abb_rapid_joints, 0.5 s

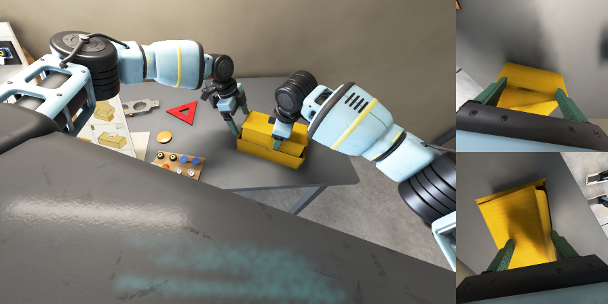R joints 84 7 -79 75 58 -88 -24, 535 4 104, 20 -1 -98, -98 1 -20, 73. L joints 99 29 -108 67 116 -57 -62, 571 148 82, 0 -39 -92, 100 -2 0, 99. Torso joints 493. Base. Head 21 56. Camera 110 25 585, 52 20 -83, 35 -94 0
T_ROB_R: MoveAbsJ [83.5,6.9,-79.3,74.6,58.1,-87.7,-24.0], vmax, fine, tool0;
T_ROB_R: g_MoveTo 73.1;
T_ROB_L: MoveAbsJ [98.6,28.5,-108.4,67.2,115.7,-56.6,-62.4], vmax, fine, tool0;
T_ROB_L: g_MoveTo 98.6;
Set_torso [493.0];
Set_base [0.0,0.0,0.0];
Set_head [20.7,56.1];

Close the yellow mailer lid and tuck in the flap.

T_ROB_R: MoveAbsJ [81.1,6.7,-79.3,73.7,59.5,-87.7,-24.6], vmax, fine, tool0;
T_ROB_R: g_MoveTo 96.1;
T_ROB_L: MoveAbsJ [98.5,28.5,-109.1,67.7,114.7,-55.7,-61.8], vmax, fine, tool0;
T_ROB_L: g_MoveTo 98.7;
Set_base [-0.1,0.2,0.0];
